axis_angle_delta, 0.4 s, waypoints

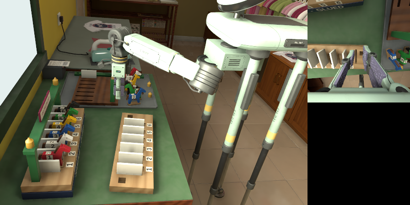R 656 70 993, 0 0 -100, -18 -98 0, 23. Base. Camera 756 1028 1524, -23 -83 -50, -97 20 10

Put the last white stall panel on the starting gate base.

position: 7.8 -13.0 -0.9; rotation: -0.03 -0.31 0.95 1.7
base: 0.0 0.0 0.0
